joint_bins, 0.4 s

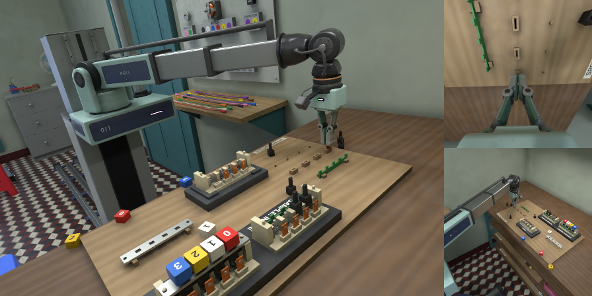R joints -21 91 172 172 0 -91 111, 799 291 50, 0 0 -100, -100 0 0, 1. Torso joints 569. Base. Camera 1196 -319 352, -76 53 -38, 62 77 -15

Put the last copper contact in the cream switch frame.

128 132 128 128 128 124 128 0 128 128 128 128
